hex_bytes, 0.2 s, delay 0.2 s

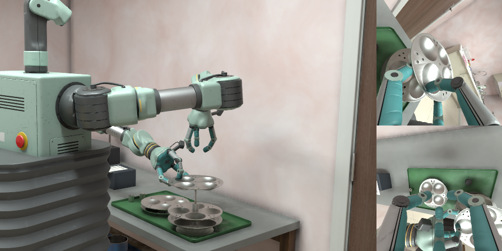R 43 347 1759, -5 96 29, 18 29 -94, 36, tips 0 -26 147, 23 13 146, -22 13 147. L -4 413 1623, 67 30 -68, 21 -95 -21, 52, tips 0 -20 122, 34 -24 146, -34 -24 146. Base. Camera 594, 0 15 99, 100 -2 0

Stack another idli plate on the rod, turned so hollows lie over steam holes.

800800800800800800BE88008008008008008008008008008007EC7FE800800800A64800800800800800800800800800800800800
